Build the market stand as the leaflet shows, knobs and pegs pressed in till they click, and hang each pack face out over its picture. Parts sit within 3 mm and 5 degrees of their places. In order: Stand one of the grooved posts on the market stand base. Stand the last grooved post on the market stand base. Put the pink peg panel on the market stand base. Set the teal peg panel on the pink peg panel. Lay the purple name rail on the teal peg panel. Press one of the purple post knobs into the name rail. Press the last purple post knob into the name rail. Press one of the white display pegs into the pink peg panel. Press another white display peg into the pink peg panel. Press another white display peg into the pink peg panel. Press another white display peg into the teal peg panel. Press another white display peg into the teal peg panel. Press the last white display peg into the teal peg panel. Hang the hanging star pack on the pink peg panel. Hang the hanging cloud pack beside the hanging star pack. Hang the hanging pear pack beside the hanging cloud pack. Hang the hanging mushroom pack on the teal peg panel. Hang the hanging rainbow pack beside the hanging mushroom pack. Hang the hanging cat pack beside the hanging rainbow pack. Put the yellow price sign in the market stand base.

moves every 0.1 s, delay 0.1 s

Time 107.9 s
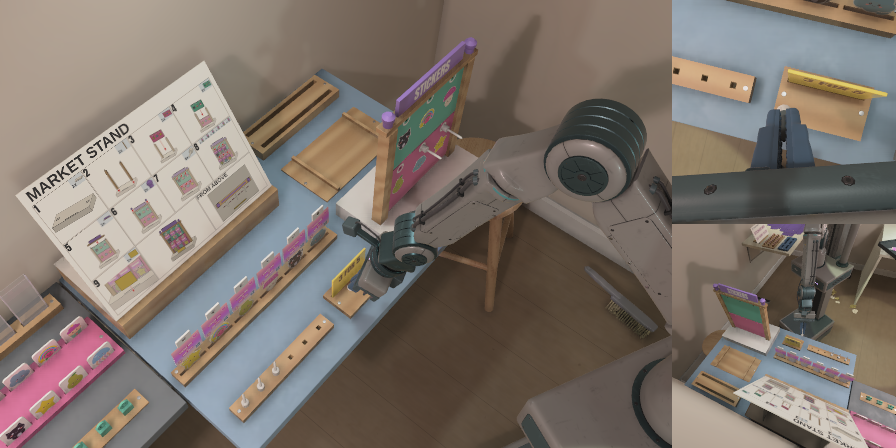C556 R511780408455587518536500593004e577651377

R523489534510501518500
R521490533511503518500
R519490531511505518500
R518490530510506518500
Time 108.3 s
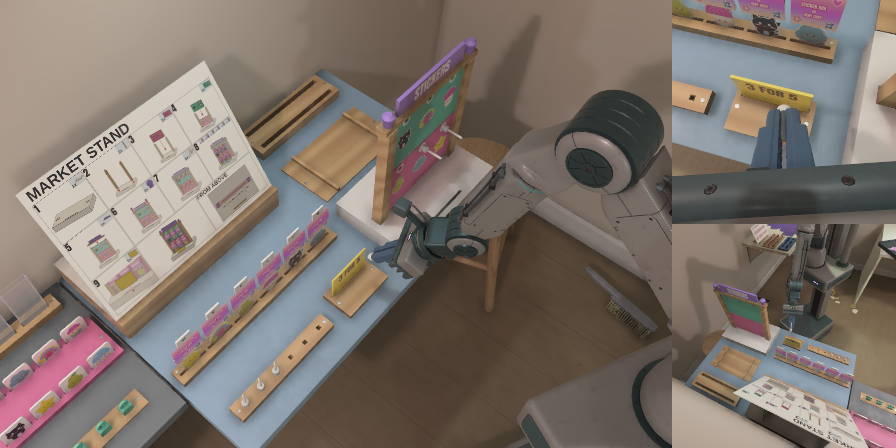C556 R521776422436570531539495592004e579652380

R517490530509506518500
R516490530509506518500e498517520
R516490528509507517500
R515490527510507517500
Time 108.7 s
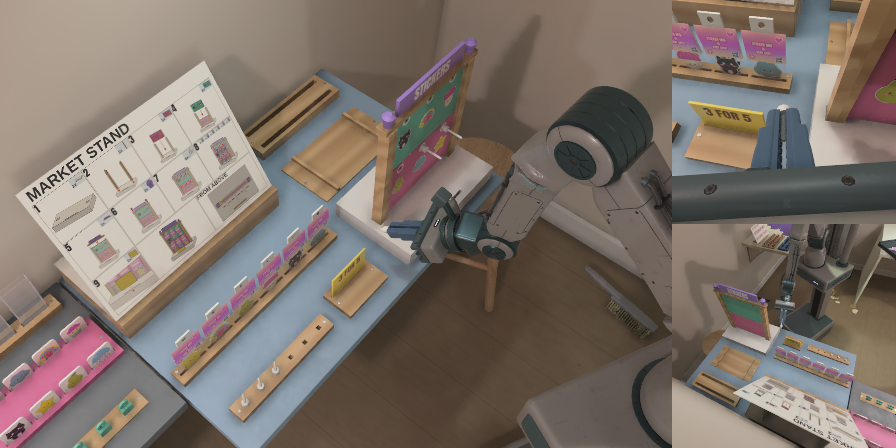C556 R528772434424548544548494588004e578658388

R516489528510507518500
R516489528509507518500
R516489527509507518500
R515490526509507517500
